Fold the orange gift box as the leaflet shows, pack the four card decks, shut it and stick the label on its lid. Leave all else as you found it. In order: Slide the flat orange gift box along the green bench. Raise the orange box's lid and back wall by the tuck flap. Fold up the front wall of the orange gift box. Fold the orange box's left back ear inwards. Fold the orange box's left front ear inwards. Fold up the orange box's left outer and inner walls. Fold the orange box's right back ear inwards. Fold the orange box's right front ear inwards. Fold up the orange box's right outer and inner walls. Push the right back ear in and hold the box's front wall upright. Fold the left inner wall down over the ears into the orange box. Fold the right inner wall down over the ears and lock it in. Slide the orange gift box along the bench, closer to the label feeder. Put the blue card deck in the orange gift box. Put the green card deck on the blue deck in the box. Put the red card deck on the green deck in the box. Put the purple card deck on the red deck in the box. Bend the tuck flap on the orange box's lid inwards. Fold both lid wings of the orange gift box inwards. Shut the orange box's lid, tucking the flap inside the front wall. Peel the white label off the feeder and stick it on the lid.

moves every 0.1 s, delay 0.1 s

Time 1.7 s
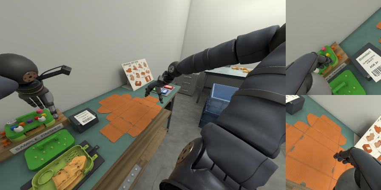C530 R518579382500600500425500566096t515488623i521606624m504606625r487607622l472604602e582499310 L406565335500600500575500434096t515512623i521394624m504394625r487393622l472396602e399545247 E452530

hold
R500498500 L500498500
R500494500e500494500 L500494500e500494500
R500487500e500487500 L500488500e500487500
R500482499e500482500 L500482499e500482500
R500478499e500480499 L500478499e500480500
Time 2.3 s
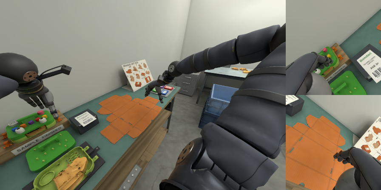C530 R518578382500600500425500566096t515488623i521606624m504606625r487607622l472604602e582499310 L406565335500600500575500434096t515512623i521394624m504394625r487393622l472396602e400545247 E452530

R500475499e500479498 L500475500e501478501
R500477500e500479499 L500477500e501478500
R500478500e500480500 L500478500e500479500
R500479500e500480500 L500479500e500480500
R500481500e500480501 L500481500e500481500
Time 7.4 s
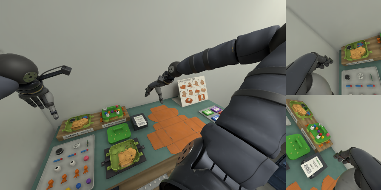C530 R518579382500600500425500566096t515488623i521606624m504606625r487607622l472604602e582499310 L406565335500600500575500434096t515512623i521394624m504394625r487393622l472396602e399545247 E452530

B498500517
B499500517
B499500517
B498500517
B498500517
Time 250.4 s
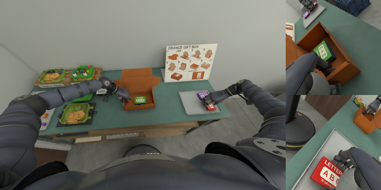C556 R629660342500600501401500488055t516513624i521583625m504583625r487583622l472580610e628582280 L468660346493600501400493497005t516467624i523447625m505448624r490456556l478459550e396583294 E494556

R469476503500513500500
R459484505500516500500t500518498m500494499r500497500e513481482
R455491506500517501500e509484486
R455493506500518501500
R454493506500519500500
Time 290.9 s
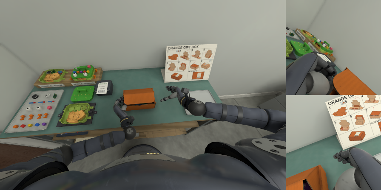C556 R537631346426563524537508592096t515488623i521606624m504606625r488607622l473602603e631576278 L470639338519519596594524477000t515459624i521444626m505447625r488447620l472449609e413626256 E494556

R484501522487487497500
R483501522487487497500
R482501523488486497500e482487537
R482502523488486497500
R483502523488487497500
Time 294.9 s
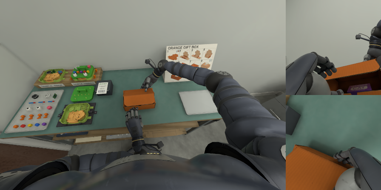C556 R504646365456556430476568570096t515486622i521606624m504606625r488607622l473602603e582579323 L497634313500551586531582452041t515482625i521425626m504425625r488425621l472423609e425632250 E494556

Rt497507502 L519498516496503517500e514500515
L515501523497503514500
Rt497507502 L510507528498502510500
L504514523498501505500
L500517514499501502500
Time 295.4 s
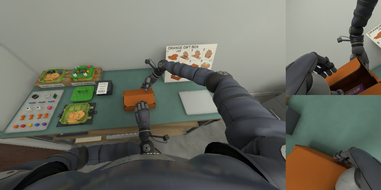C556 R504646364456556430476568570096t515487623i521606624m504606625r488607622l473602603e582579323 L505636324491554584507584446041t515482625i521425626m504425625r488425621l472423609e431631258 E494556

L499516507
R500502500 L499514504
R500503500 L499514505m499499501
R500503501 L499515508
R500503501t499503501 L499514509
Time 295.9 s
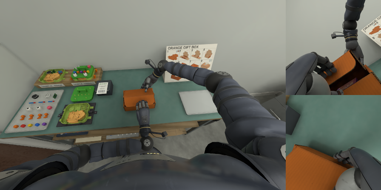C556 R504647364456556430477568570096t514491624i521606624m504606625r488607622l473602603e582580323 L505644328491554583505584446042t515482625i521425626m504425625r488425621l472423609e431631259 E494556

R500503500t499501500 L498512509e501499506
R500503499 L498509508
R500503500t500499500 L499507507
R500503500t501498500 L499505505
R500503500r499499500 L500504503
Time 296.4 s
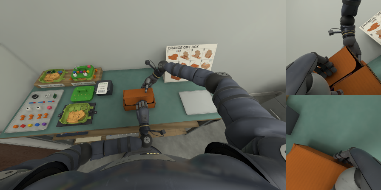C556 R504648365456557431477567570096t514490624i521606624m504606625r488607621l473603603e582580323 L504649332491554583505584446042t515482625i521425625m503424626r488425621l472423609e432631260 E494556

R500505500t500499499 L500507501
R500508500t500499500 L500510499
R500510500r499499501 L500513498m501501500
R500510499 L500514498m501501499
L500509499
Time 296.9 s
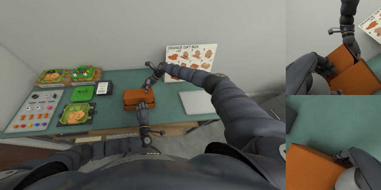C556 R504651365456557431476567570096t516485622i521606624m504606625r487608621l473603603e580582322 L504654331491554583505584446042t515482625i521425625m504425626r488425621l472423609e433631259 E494556

R500503500t499504501
Rt498505501
hold
Rt498506501r499498500 L500501499t500495500m500499500r500504500l500504500
R499503499503500501500t497506502 L501498490r500505500
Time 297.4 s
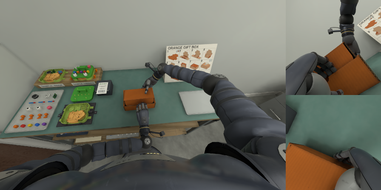C556 R504652365456557431476567570096t516485622i521606624m504606625r487608622l473603603e580583322 L504655331491554584506584446042t515482625i521425625m504424625r488425621l472423609e433631259 E494556

R499505498506500502500t497506502 L500493480t500495500l500504500
R499505497508500503500t497507502 L489486477t500495500r499504500l500505500
R499504498510500503500t497508502r500499501 L476481480501500500500t500496499i500503499m500501500r499501500l500502500e471495492
R499504499512501504500r501501500 L463479489t500498500i500504500m500503500r500502500l500502500e461490496
R499504500513501504500t497507502 L455479498502500500500i500505500m500505500e455486498
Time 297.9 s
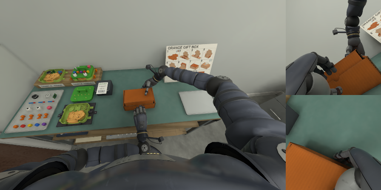C556 R503654364453563439474556578096t515487623i521606624m504606625r487606622l472603603e586584319 L497649321491554584505584446033t515474624i521427625m504424625r487431621l472429609e421630254 E494556

R499504501513500504500 L453480501e453482497
R499503501512500504500 L453480502502500500500i500504500m500504500e454478495
R500502501509500503500 L452480502m500504500e454474494
R500502501506500502500 L451482501502500500500t500496499m499500500e455471492
R500503501t499506502 L450486501t501490498i500504499m500501500e457468490
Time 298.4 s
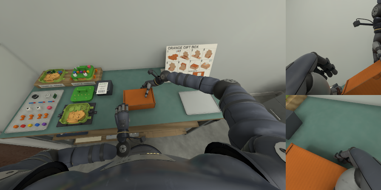C556 R503655365449571451471539587096t514488623i521606624m504606625r488607622l472603603e591585317 L473638321491552585505585448028t515474625i521432625m504430625r488432621l472430609e400620252 E494556

R500502501 L450489501502501500500t500501500i501500500m500502500e459465488
R502492500 L449493500i500499500e463463487
R505480500502500500500t498507502 L449497500502500500500e468463486
R508472501504496501500t499502500 L449501502502500501500e473464487
R511471500506491500500t501496499 L451504507502500501500e479468490
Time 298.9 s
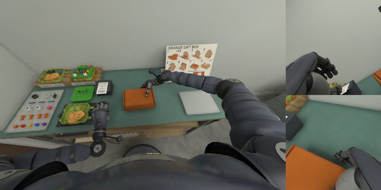C556 R505650365449572453470536588096t514494625i521606624m504606625r488607622l472603603e596581316 L443633321492549587504587451026t515474624i521433625m504433625r488432621l472430609e376596243 E494556

R513477499507487500500t501494498 L459505521502500500500e488478499
R512485500508485500500 L469506535
R512492499508485500500 L481507543
R511494499508485500500t501499500 L491507543
R511494498508485500500 L496505537
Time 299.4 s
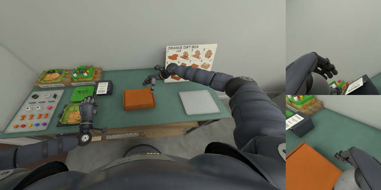C556 R511641364460578453450525583096t515488623i521606624m504606625r488607622l472603603e600579314 L425636335493547588504588453026t515474624i521433625m504433625r488432621l472430609e373591245 E494556

R511493498508485499500 L497503528
R511493497508485499500e504495499 L499501515
R511493498509485500500 L500500504
R511494498508484500500
R511494497508484499500
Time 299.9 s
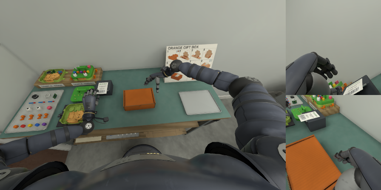C556 R518638363475587457426512566096t516487623i521606624m504606625r488607622l472603603e603578313 L424638347492547588504588453026t515474624i521433625m504433625r488432621l472430609e376594251 E494556

R511494498508485499500
R512494498508485500500
R511494497508485500500
R511494497509485499500
R512494498509485499500
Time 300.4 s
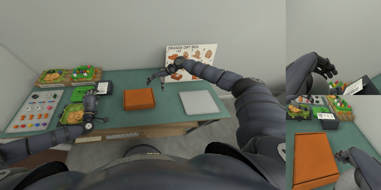C556 R525635362488593466410504543096t516488623i521606624m504606625r488607622l472603603e605577311 L424638347492547588504588453026t515474624i521433625m504433625r488432621l472430609e376594251 E494556

R512494498508485500500
R511494497508485500500
R511494497508485499500e505495498
R511494497508485499500e505493499
R512494497508485499500
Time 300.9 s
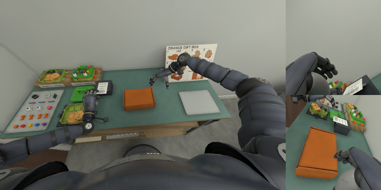C556 R532631362497598480401500515096t516488623i521606624m504606625r488607622l472603603e608575310 L424638347492547588504588453026t515474624i521433625m504433625r488432621l472430609e375594251 E494556

R512494497508485500500
R511494497507486500500 L500500500
R507497498504491499500
hold
R499500500500500500500
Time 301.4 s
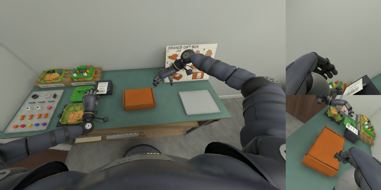C556 R537629361501600492400500492096t516488623i521606624m504606625r488607622l472603603e609573309 L424637347492547588504588453026t515474624i521433625m504433625r488432621l472430609e375594251 E494556

hold
R500500500t499504501i500496501m500495500r500496500l500496502 L500502501
Rt499512501i500488501m500488500r500488500l500490505 L500512506
Ri500487501m500488500r500488500l500490505 L499524512e511513512
Rt500513500i500489500m500488500r500488500l500489503 L498529517e515516515
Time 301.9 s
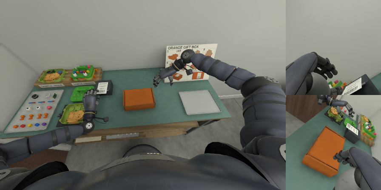C556 R537629361501600492400500493087t515496624i521596626m504598625r488598622l473596607e609573310 L424641349492547588504588453026t515474624i521433625m504433625r488432621l472430609e378597253 E494556

Rt500512500i500489500m500488500r500488500l500489502 L498526521e516516515
Rt500513500i500489500m500488500r500488500l500488501 L498517521500499500500e513512514
Rt500513500i500489500m500488500r500488500l500488500 L499506518
Rt500511500i500489500m500488500r500488500l500489500 L499501511
Rt500510500i500488500m500488500r500488500l500489500
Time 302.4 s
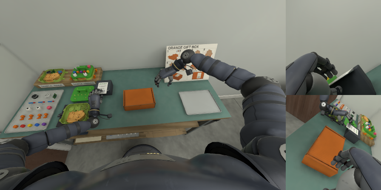C556 R537629361501600491400500493050t515515624i521579626m504579625r488580622l473577609e609573309 L423651360492547588504588453026t515474624i521433625m504433625r488432621l472430609e384602259 E494556

Rt500509500i500487500m500488500r500488500l500496500
Rt500509500i500494500m500495500r500495500l500495500
Rt500503500i500496500m500495500r500495500
Rt500503500
Ri500497500m500499500
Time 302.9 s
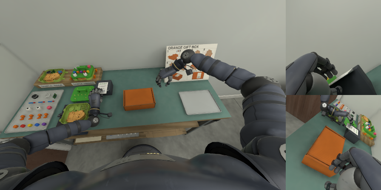C556 R537629361501600491400500493025t515526624i521566626m504566625r488567622l473567609e609573309 L423651360492547588504588453026t515474624i521433625m504433625r488432621l472430609e384602259 E494556

Rt500503500i500499500m500499500 Lt500495500i500504500m500504500r500505500l501506500
Rt501504499i500498499m500499500
Rt500502500i500501500m500499500 Lt500495500i500504500m500504500r500505500l500506500
Ri500501500 Lt500496500i500504500m500504500r500505500l500506500
Lt500496500i500504500m500504500r500505500l500506500
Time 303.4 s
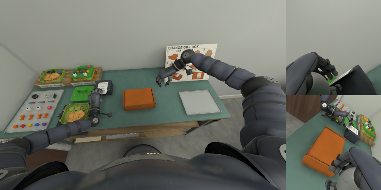C556 R537629361501600491400500493020t515530624i521564625m504564625r488565622l473567609e609573309 L423651360492547588504588453017t515469624i521437625m504437625r488437621l472436609e384602259 E494556

Lt500496500i500504500m500505500r500505500l500506500
Lt500496500i500505500m500505500r500505500l500506500
Lt500496500i500505500m500505500r500505500l500506500
Lt500496500i500505500m500505500r500505500
Lt500496500i500505500m500505500r500504500
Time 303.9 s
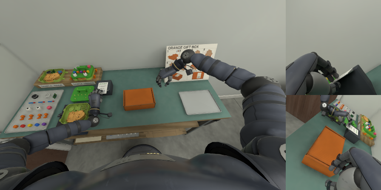C556 R537629361501600491400500493020t515529624i521565626m504564625r488565622l473567609e609573309 L423651360492547588504588453004t515463624i521444625m504444625r488446622l472446610e384602259 E494556

Lt500495500i500505500m499500500
Lt500496499i500501499m500501499r500504500l500502500
Lt500493497i500503498m500503498r500503499
Lt501488495i499506497m501505498l500502500
Lt501485494i499508497r501503498
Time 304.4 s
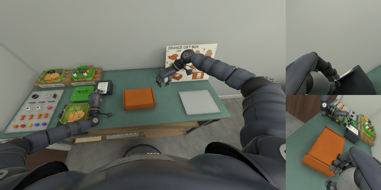C556 R537629361501600491400500493020t515529624i521565626m504564625r488565622l473567609e609573309 L423651360492547588504588453001t515461624i521446625m504446625r487448622l472449610e384602259 E494556

hold
R500500500 L500500500t501488496
L500498499m500505498
L500496498
L501494497m500504498
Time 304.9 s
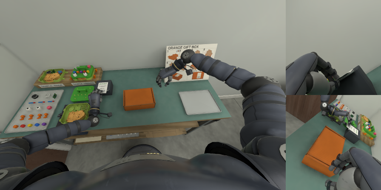C556 R537629361501600491400500493020t515529624i521565626m504564625r488565622l473567609e609573309 L423650360492547588504588453000t515459624i521447625m504446625r488448622l472450610e383602259 E494556

L501489494
L501485492
L501482491i500508497r500501500
L501479488
L501474486
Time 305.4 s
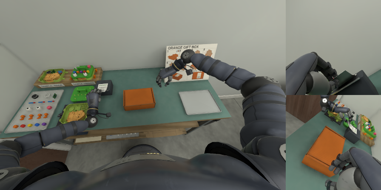C556 R537629361501600491400500493020t515529624i521565626m504564625r488565622l473567609e610573309 L423642356492547588504588453000t515458623i521447625m504447625r488451621l472450610e379597255 E494556

L501468485
L504464483
L509463481e488480491
L522471484
L538485492
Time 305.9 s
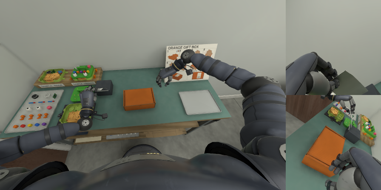C556 R537629361501600491400500493020t515529624i521565626m504564625r488565622l473567609e610573309 L426624347491547588504588453000t515458623i521447625m504447625r488451621l472450610e373589250 E494556

L550496497500499500500
L553500500e528534524
L554501501501499500500e533534525
L553502501e537534523
L553502501e540531521
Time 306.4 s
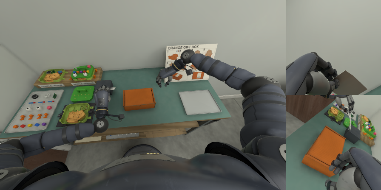C556 R537629361501600491400500493020t515529624i521565626m504564625r488565622l473567609e609573309 L454622345490547588505588454000t515458623i521447625m504447625r488451621l472450610e389607262 E494556

L553502501500499500500e543528520
L553503501e546526518
L553504501e547523516
L550504503e546518514
L545505504e543514512
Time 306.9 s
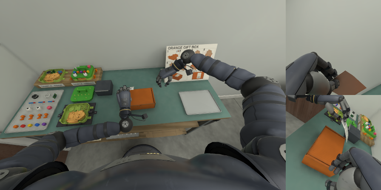C556 R537629361501600491400500493020t515529624i521565626m504564625r488565622l473567609e609573309 L483624346489547588506588454000t515458623i521447625m504447625r488451621l472450610e414620272 E494556

L538505503500500500500e537510510
L529505503e529506507
L519503502
hold
hold
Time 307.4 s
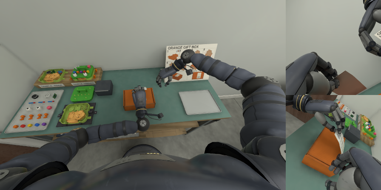C556 R537629361501600491400500493020t515529624i521565626m504564625r488565622l473567609e609573309 L500626348489547588506588454000t515458623i521447625m504447625r488451621l472450610e427623275 E494556

L499500500
hold
L499505501
L497515502500499500500
L497518502500498500500
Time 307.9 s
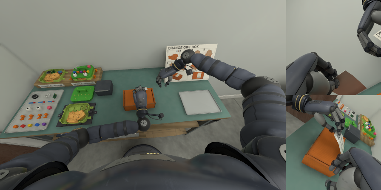C556 R537629361501600491400500493020t515529624i521565626m504564625r488565622l473567609e609573309 L499628348489547588506588454000t515458623i521447625m504447625r488451621l472450610e427624274 E494556

L499513501
R494501500 L500509499499500500500
R482502500 L500507497498500500500
R470504500 L500508495497500500500
R460505501 L500510493496500499500
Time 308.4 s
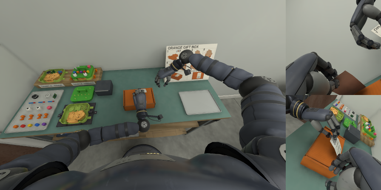C556 R533630361501600491400500493020t515529624i521565626m504564625r488565622l473567609e607574311 L499634348487548587507588453000t515458623i521447625m504447625r488451621l472450610e428625273 E494556

R455506501e473504517 L500511492496500499500
R452507501501499500500e469503518 L500512493496500500500
R451508501e466505517 L501513494496500500500
R452510500e464507515 L501512495496500499500
R462515500 L501509497497500499500
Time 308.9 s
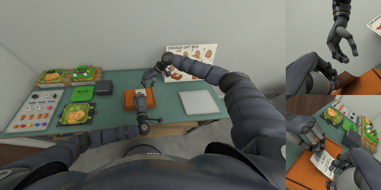C556 R506634361501600492400500492020t515529624i521565626m504564625r488565622l473567609e587578321 L499642344488555583507584446000t515458623i521447625m504447625r488451621l472450610e429627269 E494556

R478524499 L500505498498500500500
R491526499 L500502499
R498521499 L501501500
R501515500
R501511500
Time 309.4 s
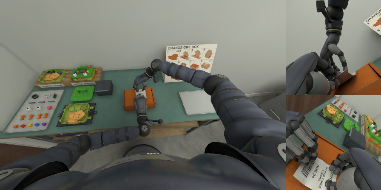C556 R497645361501600492400500492020t515529624i521565626m504564625r488565622l473567609e581584321 L499644343488557581508582443000t515458623i521447625m504447625r488451621l472450610e429627269 E494556

R499508500
R499507499
R501506499m500502501
hold
Lt501491497i499508497m500505498
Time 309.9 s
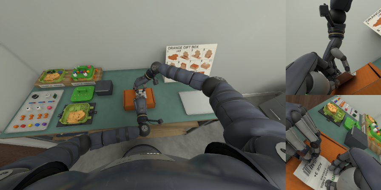C556 R497648361500600493400500492020t515529624i521565626m504563624r488565622l473567609e580585321 L499644344488557581508582443000t515458624i521447625m504447625r488451621l472450610e429627269 E494556

Rt500499500m500503502
hold
Rm499504502 Lt501495498i500504498m500502499
Lt500499500i500499500m500499500
Rm499505502 L500500500t500501500i500498500m500498500r500498500l500498500
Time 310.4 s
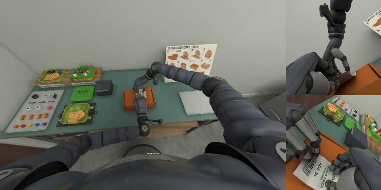C556 R497648361500600493400499492020t515529624i521565626m504563624r488565622l473567609e580585321 L500644344488557581508582443000t515459624i521448625m504447625r488451621l472450610e429627269 E494556

Lt500503500i500497500m500497500r500497500l500497500
Rm500506503 Lt500504500i500496500m500496500r500495500l500495500
Lt500507500i500493500m500493500r500493500l499490500
Lt500508500r500492500l500489500
R501505500m500506503 Lt500508500r500492501
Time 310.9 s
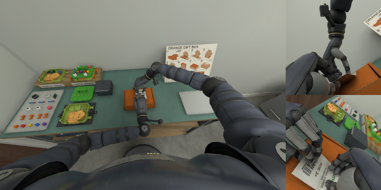C556 R497648361500600493400499492020t515529624i521565626m504563624r488565622l473567609e580585321 L499644343488557581508582443009t515465624i521441625m504440625r488444621l472441610e429627269 E494556

Rm500507504 Lt500506500i500498500
Rt501499501
L500500499
Rm499508504 L500501498
Rm499509503 L501503494t499500500e499500500
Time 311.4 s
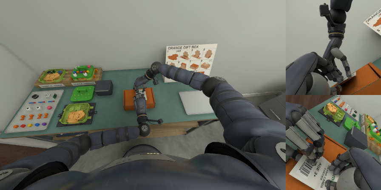C556 R497648361500600493400499492020t515529625i521565626m504563625r488565622l473567609e580585321 L499644344488557581508582444019t515472624i521438625m504438625r488438622l472436610e429627269 E494556

L501505490t499499500
R501506500499500499500t500499500 L502504486t499498500
Rm499509504 L503502482
L503500480t500499500
Rt498499500 L502498479t500499500
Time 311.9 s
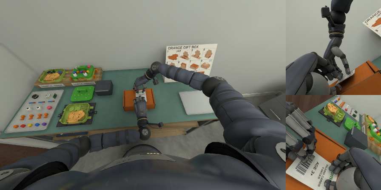C556 R497648362500600493400499492021t516529625i521565626m504565625r488565622l473567609e580585322 L500646337488557581508582444017t515470624i521438625m504438625r488438622l472436610e429628266 E494556

R501506499t499500500 L501494479t500499500
R502506497 L498488479e494501493
R502506493 L487484483e484498495
R502507487 L471484489e470493494
R503507482 L461485493e461489494
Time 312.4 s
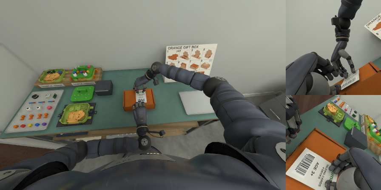C556 R497648360500600493400499492022t515528625i521565626m503566626r488565622l473567609e582585320 L497640326488557581508582443016t515469624i521438625m504438625r488438622l472436610e421628261 E494556

R504507479m501506503 L457485495e458486493
R504507478e511499496 L459486496e460484492
R504507478 L463487497e464483492
R504508477t502500500m501504502 L469489497e470484493
R505508477m501503502 L476492497
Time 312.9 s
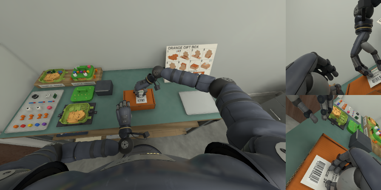C556 R498648351500600493400499492023t514528625i521565626m504567626r488565622l473567609e588584319 L477632323488557581508582443016t515469624i521438625m504438625r488438622l472436610e404621258 E494556

R505508478 L484495498
R504507480m501503502 L493497500
R504507484m501503502
R503507488t499500500m500503501
R503504491
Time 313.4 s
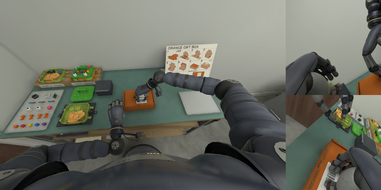C556 R499648341499600493400499492022t515529625i521565626m504566626r488565622l473567609e593585316 L469630322488557581508582443016t515469624i521438625m504438625r488438622l472436610e397617256 E494556

R502500494
R502497497m500502502
R501498499m500501501
Rm500498499
Rm500497498
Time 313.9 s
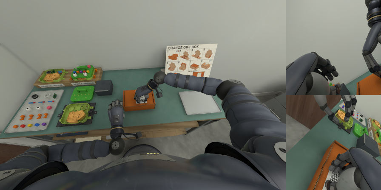C556 R500648339501600492400500492023t515529625i521565626m504567626r488565622l473567609e594584316 L469630322488557581508582443016t515469624i521438625m504438625r488438622l472436610e397617255 E494556

hold
R500492500t500493500i500507500m500506500r500508500l500508500 L496498499t500509500i500491500m500490500r500491500l501491500
R500478500t500484500i500516500m500514500r500514500l500513500 L489494499t500517500i500482500m500483500r500484500l499483500
R505467501t500481500i500519500m500517500r500519500l499519500 L482490498t500521500i500478500m500479500r500479500l500482500
R513462501m500513500r500512500l500514500e515478500 L478487497m500485500l501488500
R525466502r500507500 L479487497i500493500r500492499
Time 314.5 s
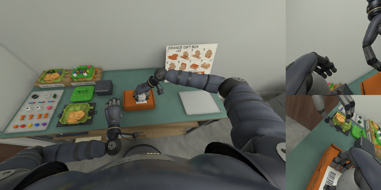C556 R502637339501600492400500492054t515512625i521582626m504581626r488582622l472584610e598578316 L464626321488557581508582443053t515487624i521418625m504419625r488419622l472418610e390611253 E494556

R537474504r500503500 L483489497l501496499
R544481505l500501500 L489493498
R545483506l499502499 L496497500
R542484505
R539486504 L500500500
